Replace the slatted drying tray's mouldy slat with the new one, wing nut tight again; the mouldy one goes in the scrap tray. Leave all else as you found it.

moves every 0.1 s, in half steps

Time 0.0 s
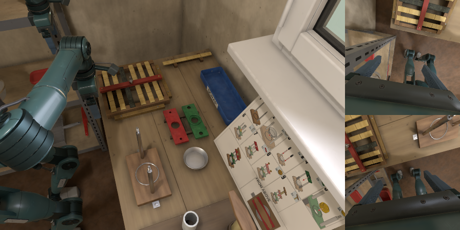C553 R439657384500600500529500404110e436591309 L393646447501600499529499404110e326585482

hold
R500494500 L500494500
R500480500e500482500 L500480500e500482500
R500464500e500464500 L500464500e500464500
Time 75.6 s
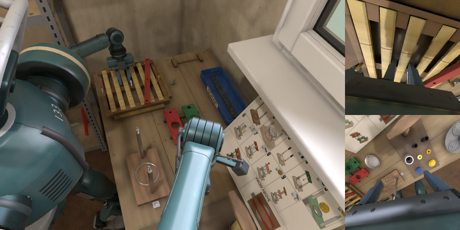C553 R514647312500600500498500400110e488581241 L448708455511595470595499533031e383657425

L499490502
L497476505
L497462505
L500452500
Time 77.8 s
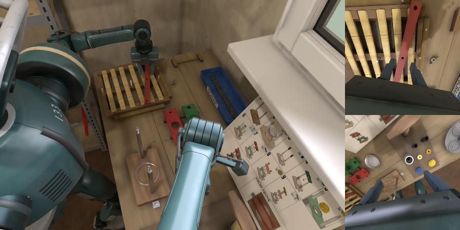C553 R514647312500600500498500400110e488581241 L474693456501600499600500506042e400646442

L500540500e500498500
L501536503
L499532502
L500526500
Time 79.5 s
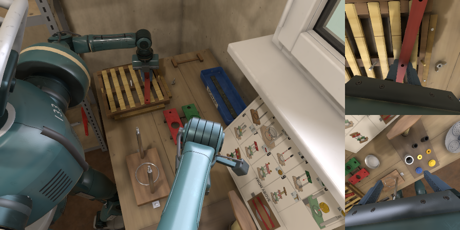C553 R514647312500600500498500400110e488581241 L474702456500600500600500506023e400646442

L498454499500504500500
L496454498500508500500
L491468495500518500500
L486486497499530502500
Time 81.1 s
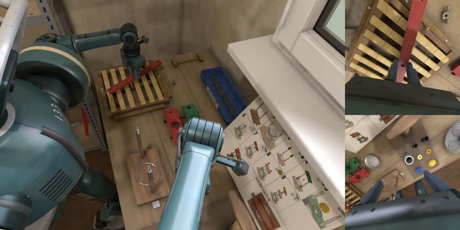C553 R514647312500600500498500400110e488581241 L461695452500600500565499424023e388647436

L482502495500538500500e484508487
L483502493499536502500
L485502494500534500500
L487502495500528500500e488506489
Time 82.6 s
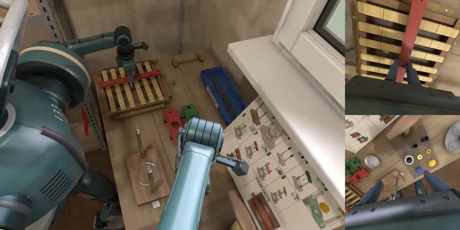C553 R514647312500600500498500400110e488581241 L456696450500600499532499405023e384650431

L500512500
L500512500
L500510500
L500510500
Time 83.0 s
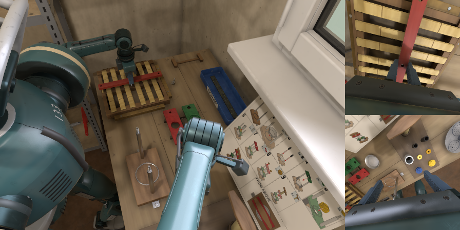C553 R514647312500600500498500400110e488581241 L456699450500600499532499405023e383651431

L500510500
L500512500
L500512500
L500510500
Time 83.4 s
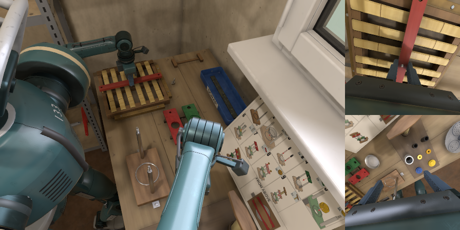C553 R514647312500600500498500400110e488581241 L456702450500600499532499405023e383651430

L500510500
L500510500
L500510500
L500508500
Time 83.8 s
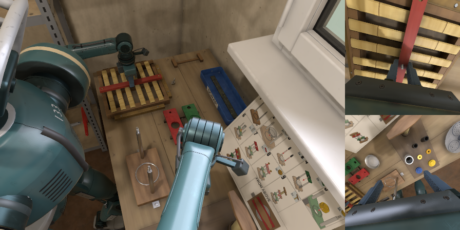C553 R514647312500600500498500400110e488581241 L456704450500600499532499405023e384652430

hold
hold
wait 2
L498500499500500500515
hold
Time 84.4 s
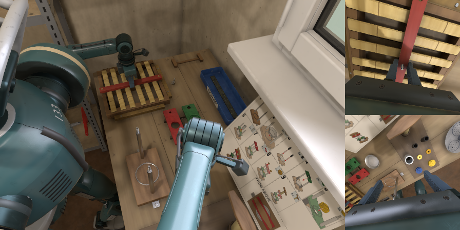C553 R514647312500600500498500400110e488581241 L456704450501600499532499405029e383652430

L500500500
hold
L502492501
L500474500
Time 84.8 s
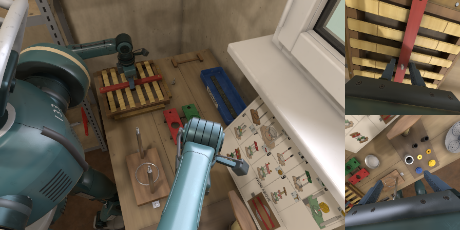C553 R514647312500600500498500400110e488581241 L456704450501600499532499405038e383652430

L502456501
L506448501499498502500
L519454503499492502506
L541470508500484500500
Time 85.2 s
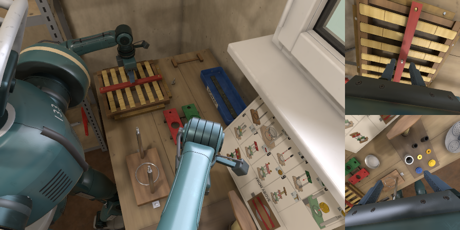C553 R514647312500600500498500400110e488581241 L458694450500600499535499406041e386650433

L564488512500476500500
L585500516500468500500
L597504518500464500500
L603504519500462500500e592466545
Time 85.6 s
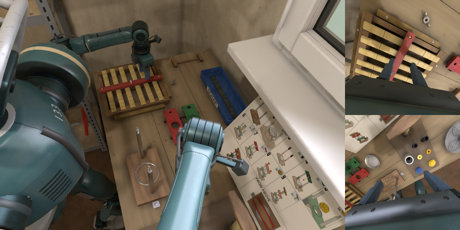C553 R514647312500600500498500400110e488581241 L475693454500600499554499416044e401649441

L602504517500462500500
L601506516501462498500
L593506516501466498500
L573506512500472500500
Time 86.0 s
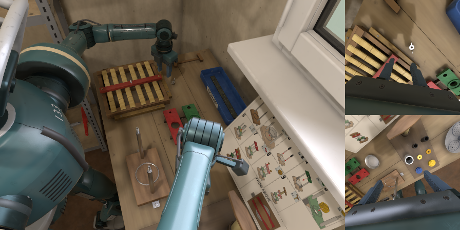C553 R514647312500600500498500400110e488581241 L496694458499600499575500434044e421637449

L553506511499478497500
L533516506499488497500
L517526502
L507524499500498500500
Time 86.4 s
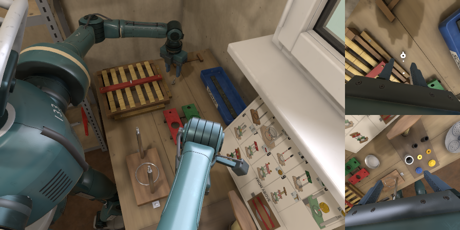C553 R514647312500600500498500400110e488581241 L503697460500600499582500442044e430634450

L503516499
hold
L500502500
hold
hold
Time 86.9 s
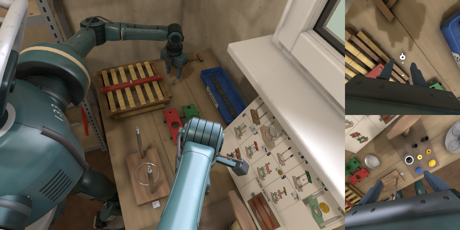C553 R514647312500600500498500400110e488581241 L504699460500600499582500443044e430636450

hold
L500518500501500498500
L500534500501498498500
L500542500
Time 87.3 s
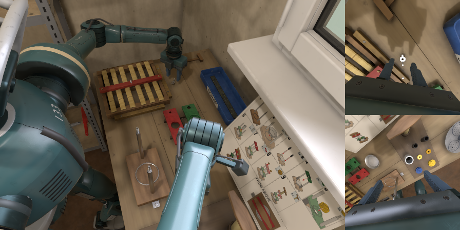C553 R514647312500600500498500400110e488581241 L504704460500600500583500444044e430638449

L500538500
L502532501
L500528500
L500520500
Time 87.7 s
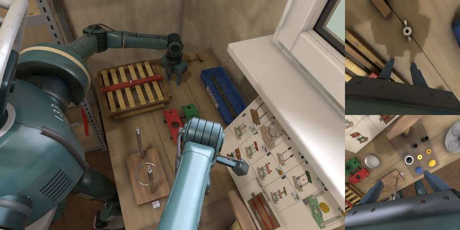C553 R514647312500600500498500400110e488581241 L504710460500600500583500444044e431642448

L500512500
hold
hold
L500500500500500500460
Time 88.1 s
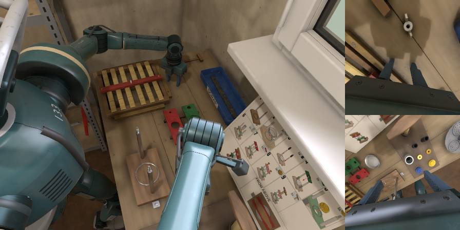C553 R514647312500600500498500400110e488581241 L504711460500600500583500444042e431643447

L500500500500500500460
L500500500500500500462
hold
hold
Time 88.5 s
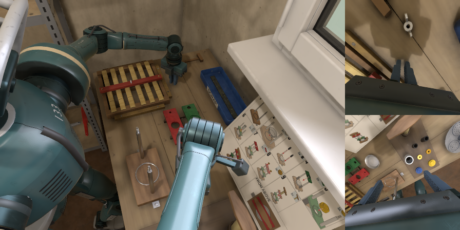C553 R514647312500600500498500400110e488581241 L504711460500600500583500444011e431643447

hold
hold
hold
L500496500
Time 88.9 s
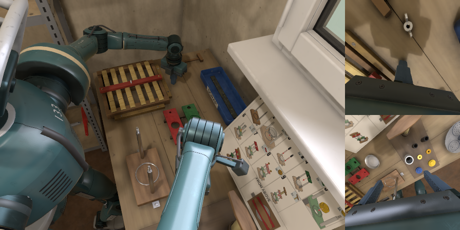C553 R514647312500600500498500400110e488581241 L504711460500600500583500444000e431643447

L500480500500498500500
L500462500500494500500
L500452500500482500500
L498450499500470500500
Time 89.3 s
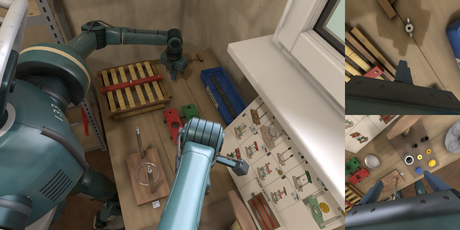C553 R514647312500600500498500400110e488581241 L504704460501600500586499449000e430639449

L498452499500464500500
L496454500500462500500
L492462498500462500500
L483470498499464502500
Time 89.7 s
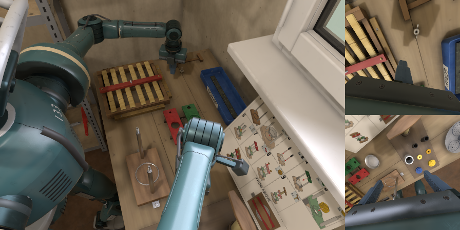C553 R514647312500600500498500400110e488581241 L503694459501600500597500478000e428634450

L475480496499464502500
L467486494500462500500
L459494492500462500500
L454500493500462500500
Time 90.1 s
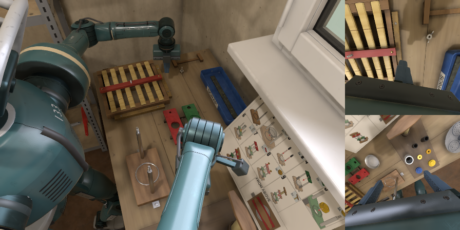C553 R514647312500600500498500400110e488581241 L496692458500600500600500502000e421638449

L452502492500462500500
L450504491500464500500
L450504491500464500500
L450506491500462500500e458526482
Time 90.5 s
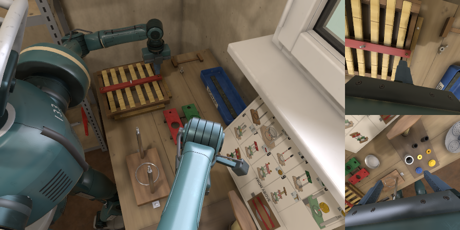C553 R514647312500600500498500400110e488581241 L484692456501600500594499533000e412647445

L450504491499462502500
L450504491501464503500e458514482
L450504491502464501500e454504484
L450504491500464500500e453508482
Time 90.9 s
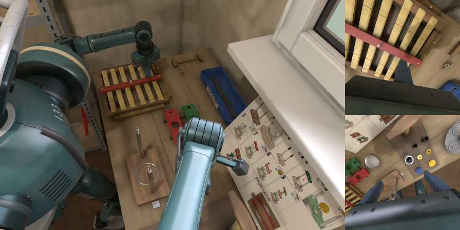C553 R514647312500600500498500400110e488581241 L473693454500600500582500558000e402650441

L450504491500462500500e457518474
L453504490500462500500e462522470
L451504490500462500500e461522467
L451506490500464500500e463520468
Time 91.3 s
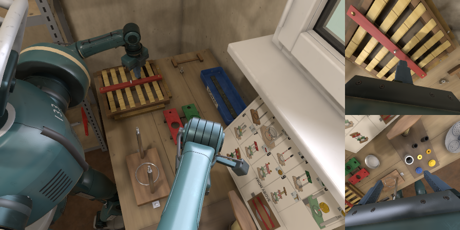C553 R514647312500600500498500400110e488581241 L463694452500600500562500578000e393654434

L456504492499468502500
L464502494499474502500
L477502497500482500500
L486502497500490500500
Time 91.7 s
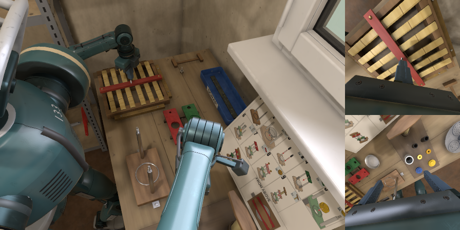C553 R514647312500600500498500400110e488581241 L457694450500600500549500587000e387657429

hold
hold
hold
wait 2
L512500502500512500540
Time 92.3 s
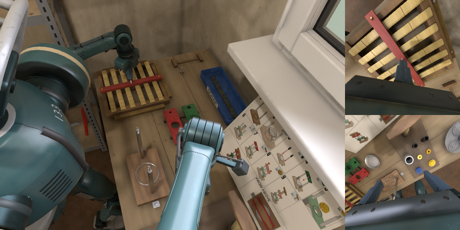C553 R514647312500600500498500400110e488581241 L456695450500600500548500588000e387658428

L527498505500526500540
L536498506500534500540
L537498507500536500537
L537496507500538500500
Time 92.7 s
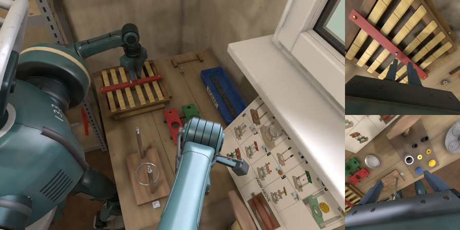C553 R514647312500600500498500400110e488581241 L464694452500600500568500573030e392655433

L537496507500538500500
L539496507498538499500
L539496507498538499500e531474526
L537498507500538500500
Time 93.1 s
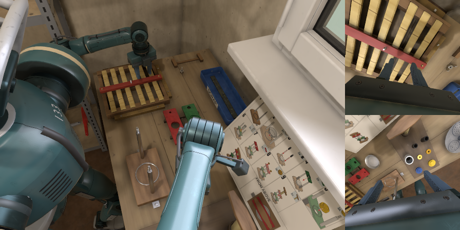C553 R514647312500600500498500400110e488581241 L472693454500600499586500551045e398650439

L537498507500538500500
L539500507500538500500
L539500507500538500500
L537500507500538500500
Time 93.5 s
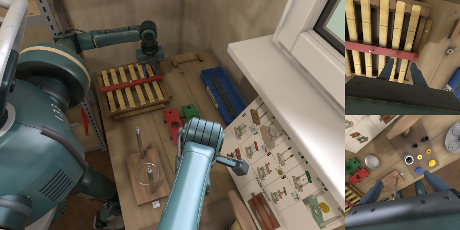C553 R514647312500600500498500400110e488581241 L480693455499600500597501524045e405645444

L537502507500538500500
L538504505500538500500
L540504506499538497500
L537504507498538499500
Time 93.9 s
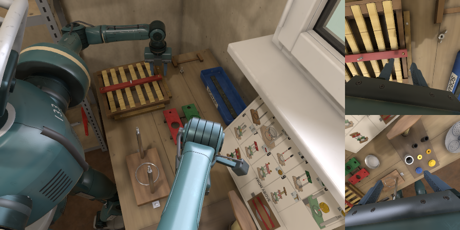C553 R514647312500600500498500400110e488581241 L488694457500600499600500496045e413640448

L537506507500538500500e539460516
L539506507500538500500
L537506507500538500500
L538506505498538499500
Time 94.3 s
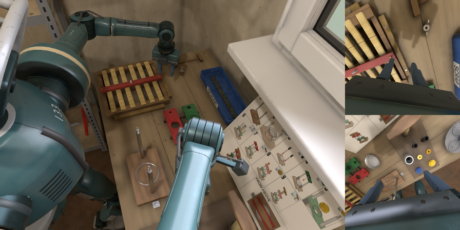C553 R514647312500600500498500400110e488581241 L496695458499600500595501468045e422631451

L538506505498536499500
L533506506500532500500e561394505
L526504507500526500500e564396496
L517504502500518500500e548438492
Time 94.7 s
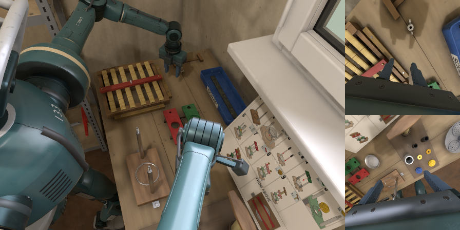C553 R514647312500600500498500400110e488581241 L503696460499600500585501448045e434612452

L512504499498512499500e526472494
L504502500e510496499
hold
L500500500
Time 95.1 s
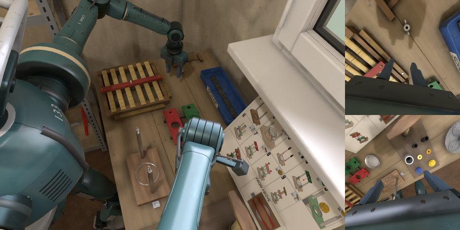C553 R514647312500600500498500400110e488581241 L504697460500600499583500445045e438608451

hold
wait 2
L501496507503498499500
L502492517504498497500
L503488529505496496500
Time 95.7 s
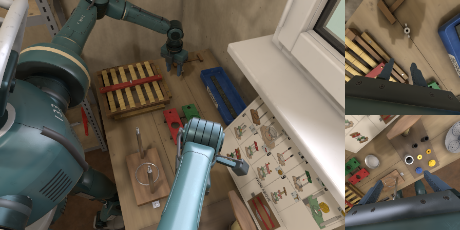C553 R514647312500600500498500400110e488581241 L504695462501600501584500446045e437609451

L502484542506494494500
L502482551507492492500
L501480557508492493500
L499482561507490495500
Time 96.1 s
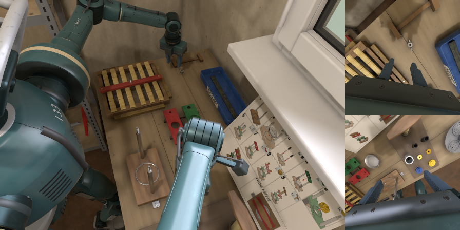C553 R514647312500600500498500400110e488581241 L504692472505600505586498450045e432615452

L496486562507488495500e483538498
L494490558507486495500e487558500
L494498549505486496500e493564496
L495506543501486498500e502558492
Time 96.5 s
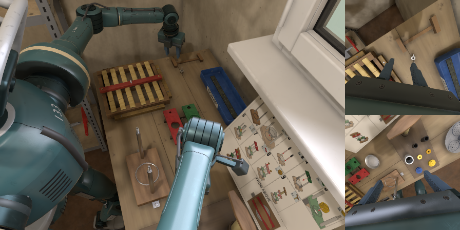C553 R514647312500600500498500400110e488581241 L503690485508599510591497459045e429625452

L499512531500486500500e513560489
L505516521499488502500e522560485
L510520507496488503500e530554482
L515520497494490503500e536548481
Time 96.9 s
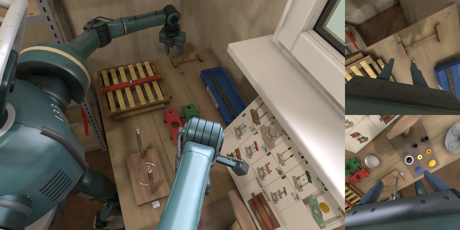C553 R514647312500600500498500400110e488581241 L504694488506600508595497468045e433637449

L522518489494494503500e541542479
L526514482494496503500e544536478
L528512477494498506500e545528476
L528508474494500506500e544520478
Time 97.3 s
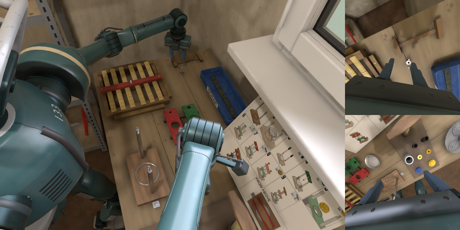C553 R514647312500600500498500400110e488581241 L510697484502600503595499470045e443645444

L527504476495500504500e537514481
L522502480496500503500e529510484
L517502484496500503500e523506487
L512498491e515504492
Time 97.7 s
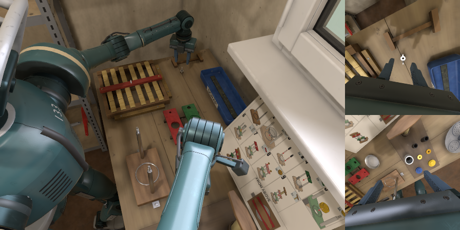C553 R514647312500600500498500400110e488581241 L514697480500600500595500470045e450647441

hold
hold
hold
L499520497
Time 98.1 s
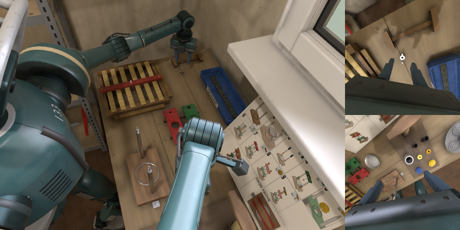C553 R514647312500600500498500400110e488581241 L514697480500600500595500470045e451647440

L498540495500502500500
L498548495
L500544496501502498500
L499540497
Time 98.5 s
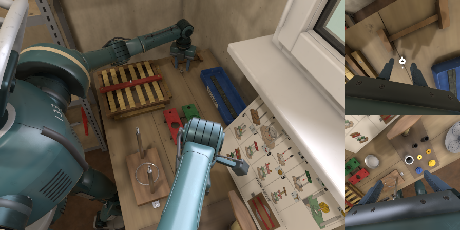C553 R514647312500600500498500400110e488581241 L514707478500600500595500469045e450651439

L500532500
L500522500
L501514498
L500506500
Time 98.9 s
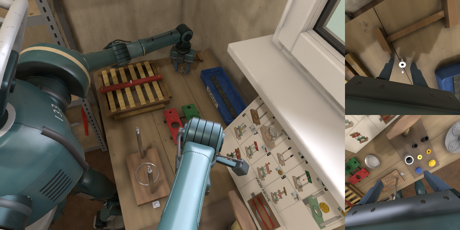C553 R514647312500600500498500400110e488581241 L514712478501600500595499469045e451652438

hold
hold
L500500500500500500460
L500500500500500500460
L500500500500500500460
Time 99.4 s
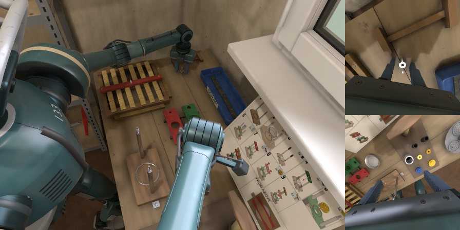C553 R514647312500600500498500400110e488581241 L514712478501600500595500469034e451652438

L500500500500500500466
hold
hold
L500496500
